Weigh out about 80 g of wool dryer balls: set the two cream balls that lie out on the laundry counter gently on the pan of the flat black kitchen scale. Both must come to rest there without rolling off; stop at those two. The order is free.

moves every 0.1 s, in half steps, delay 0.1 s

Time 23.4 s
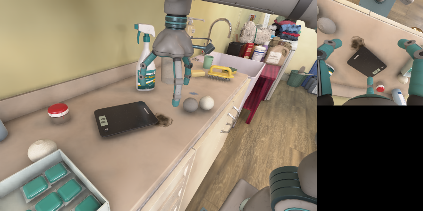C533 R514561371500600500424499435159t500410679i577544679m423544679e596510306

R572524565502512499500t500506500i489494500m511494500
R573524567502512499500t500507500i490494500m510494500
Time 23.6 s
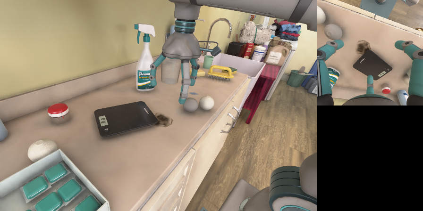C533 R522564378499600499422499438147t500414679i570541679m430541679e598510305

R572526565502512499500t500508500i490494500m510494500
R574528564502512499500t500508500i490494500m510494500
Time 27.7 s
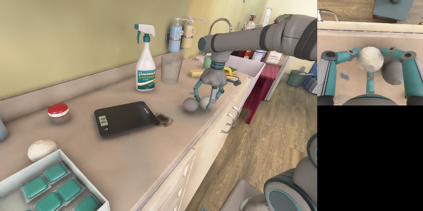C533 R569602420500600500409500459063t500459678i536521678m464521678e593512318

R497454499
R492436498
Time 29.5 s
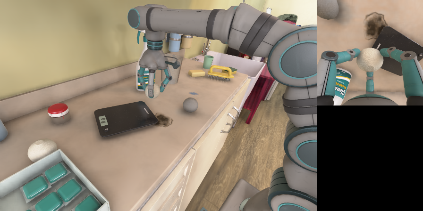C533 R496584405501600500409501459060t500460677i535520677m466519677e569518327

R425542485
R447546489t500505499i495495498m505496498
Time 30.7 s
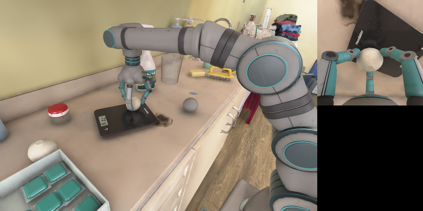C533 R478598401500600500409500459060t500460678i535519677m466518677e558524330

Rt500499500i501501500m499501500
Rt500497500i503502500m497502500
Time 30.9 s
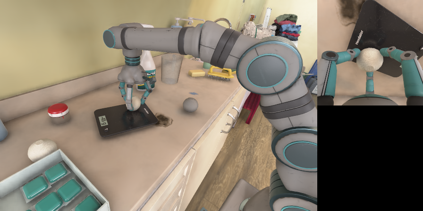C533 R478598401500600500409500459060t500460678i535519677m466519677e558524330

Rt500495500i504502500m496502500
Rt500484501i514508501m486509501
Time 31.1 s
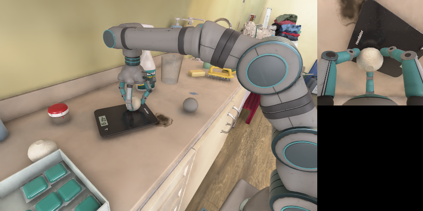C533 R478598401500600500409500459063t500458678i536520678m464520677e558524330

Rt500486501i512507501
Ri509506501
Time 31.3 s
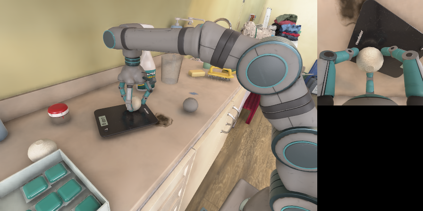C533 R478598401500600500409500459073t500453678i541522678m460522678e558524330

hold
hold
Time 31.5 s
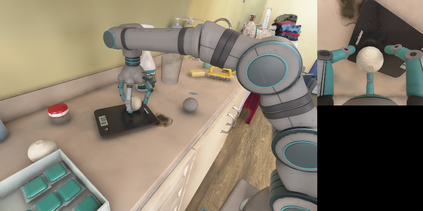C533 R478598401500600500409500459092t500443679i549527679m452528678e558524330

hold
hold
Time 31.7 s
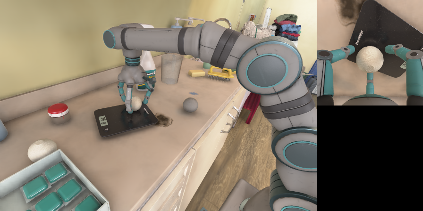C533 R478598401500600500409500459094t500443679i549528679m451528678e558524330

R500480500
R500458500
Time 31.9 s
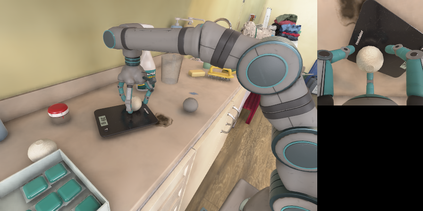C533 R478598401500600500409500459094t500443679i549528679m451528678e558524330

R496438493498500501500
R487430484497502502500
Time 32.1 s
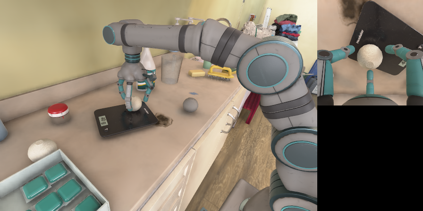C533 R478594401500600500409500459094t500443679i549528679m450528678e558524330

R469432465493502504500
R453450447491502504500
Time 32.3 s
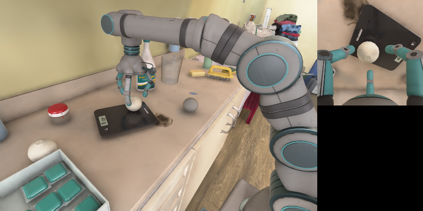C533 R477586399499600499409498459095t500443679i549528679m450528678e558524330

R441472433491502504500
R436490430492504506500
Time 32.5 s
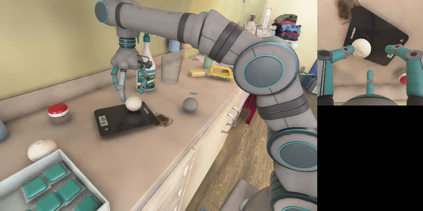C533 R472580394497600496408496460095t500443679i549528679m450528678e556525329

R435500428490504507500
R435504428490502507500
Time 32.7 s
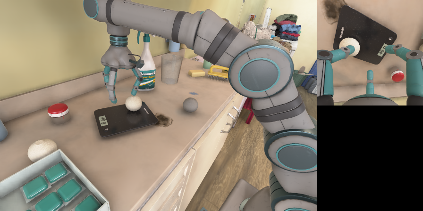C533 R465579386495600493408493461095t500443679i549528679m450528678e553526328

R435506428490502507500
R437506427490502507500
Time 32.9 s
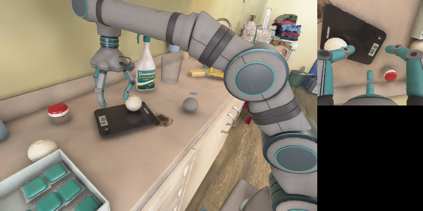C533 R457579378493599490408490463095t500443679i549528679m450528678e550528327

R437508427493502507500
R435508428493502507500
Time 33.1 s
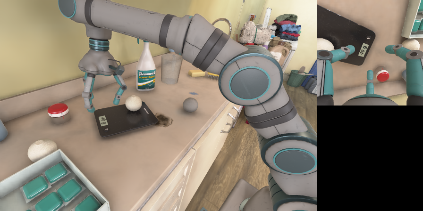C533 R450580370491599486408487464095t500443679i549528679m450528678e547529325

R435510428490502507500
R436510430490504507500
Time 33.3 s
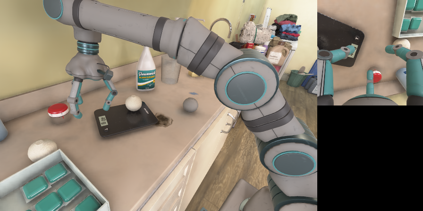C533 R443581361489598484408484465095t500443679i549528679m450528678e544531323

R441512433490504507500
R447516439490502507500
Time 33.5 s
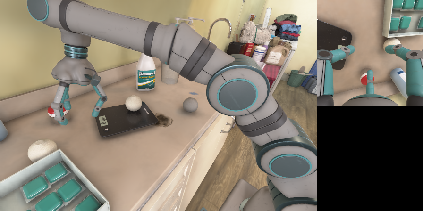C533 R436582354486597481408481467095t500443679i549528679m450528678e540534322

R458520451493502507500
R467518462494502506500
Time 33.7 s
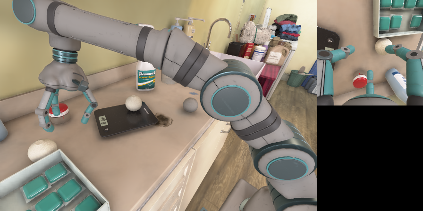C533 R430584347484596478408478469095t500443679i549528679m450528678e537536320

R482512481
hold
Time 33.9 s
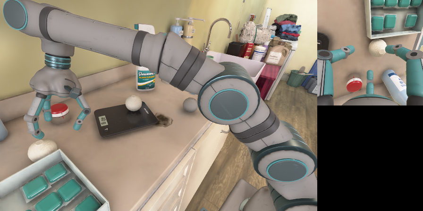C533 R426586342482595476408475470095t500443679i549528679m450528678e536537319

hold
hold
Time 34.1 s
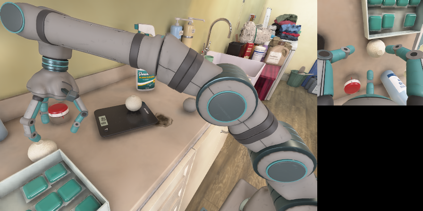C533 R425587341482595476408475470095t500443679i549528679m450528678e535537319

R491510489t500501500i499500500
R480522477t500504499i495498499m504498499
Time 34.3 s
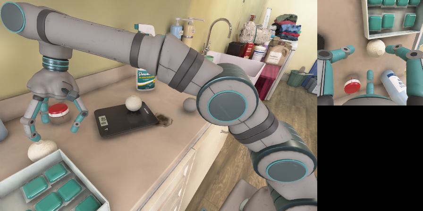C533 R425587341482595475408475470095t500443679i549528679m450528678e536537319

R474544469t500502500i498499500m502499500
R472556468t500503500i496498500m504498500
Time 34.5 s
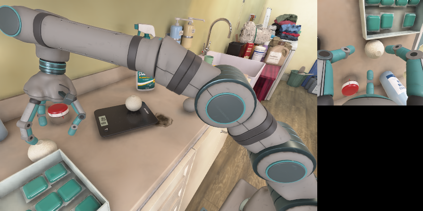C533 R423589339482595475408475470093t500444679i548528679m451528678e534538318

R478554474t500500501i501500501m500500501
R487540484
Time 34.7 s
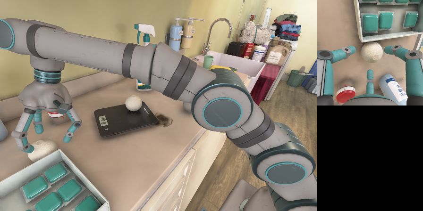C533 R420595335482595475408475470089t500445679i546527679m453527678e533540317

R496526493t500499500
R497520495
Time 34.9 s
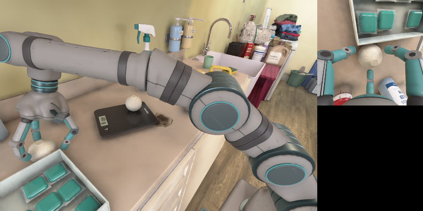C533 R418600334482595475408475470089t500446679i547527679m453527679e532541316

hold
hold
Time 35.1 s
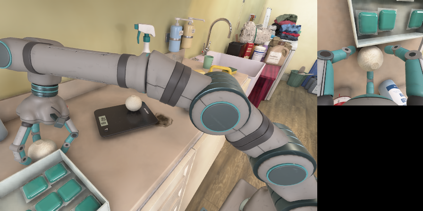C533 R418602333482595475408475470090t500445679i547527679m453527679e532541316

hold
R500500500
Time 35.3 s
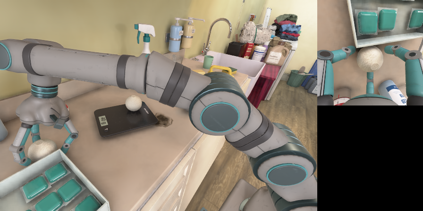C533 R418602333482595475408474470090t500445679i547527679m453527679e532541316

Rt500506500i494497500m505497500
Rt500512500i489494500m510494500
Rt500512500i489494500m511494500
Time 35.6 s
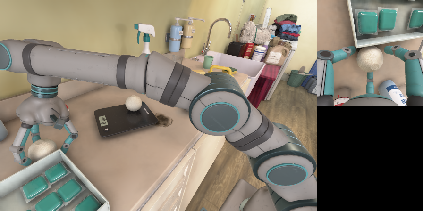C533 R418603333482595475408474470084t500448679i545526679m455526679e532541316

Rt500512500i489494500m511494500
Rt500501499i498498498m501500499
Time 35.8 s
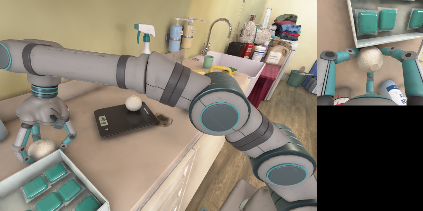C533 R418603333482595475408474470069t500455679i538523680m462522679e532541316

Rt500503498i494496497m503498498
Rt500506497i491493495m507496496
